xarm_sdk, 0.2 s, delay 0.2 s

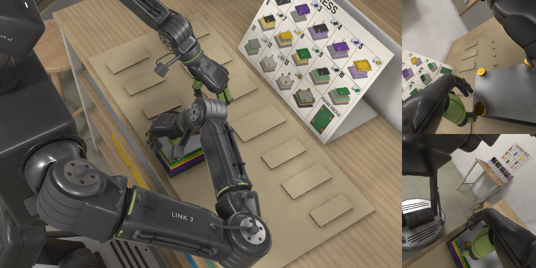R 307 -35 94, -1 0 -100, -51 86 1, 40, tips 17 16 125, 23 71 125, 7 72 125, -10 41 66, -22 39 60. L 478 37 93, 1 0 -100, -51 86 0, 40, tips 11 -16 125, 24 -72 125, 6 -72 125, -10 -40 66, -21 -39 59. Base. Camera 3 -709 1191, 30 50 -81, 85 -52 0
right.set_servo_cartesian([307.1, -34.7, 94.0, 179.7, -0.4, -149.5])
right.set_gripper_position(358)
right.move_thumb(16.7, 16.0, 125.1)
right.move_index(23.4, 71.1, 125.4)
right.move_middle(6.9, 71.9, 124.8)
right.move_ring(-10.1, 40.7, 65.6)
right.move_little(-21.7, 38.9, 59.5)
left.set_servo_cartesian([478.3, 36.7, 93.2, -179.7, 0.2, -149.2])
left.set_gripper_position(357)
left.move_thumb(11.0, -16.2, 124.7)
left.move_index(23.7, -71.6, 125.2)
left.move_middle(6.2, -71.5, 125.1)
left.move_ring(-9.7, -40.2, 65.7)
left.move_little(-21.5, -39.3, 59.2)
base.move(0.0, 0.0, 0.0)

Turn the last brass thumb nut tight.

right.set_servo_cartesian([314.5, -14.1, 94.8, 179.6, -0.3, -149.4])
right.set_gripper_position(262)
right.move_thumb(13.9, 27.2, 123.7)
right.move_index(23.5, 71.9, 125.4)
right.move_middle(6.9, 71.8, 124.7)
right.move_ring(-10.1, 40.5, 65.0)
right.move_little(-21.5, 38.8, 59.5)
left.set_servo_cartesian([469.3, 16.6, 92.7, -179.6, 0.1, -149.2])
left.set_gripper_position(287)
left.move_thumb(15.3, -24.4, 123.9)
left.move_middle(6.2, -72.3, 125.3)
left.move_ring(-9.7, -40.3, 65.4)
left.move_little(-20.9, -39.6, 59.0)
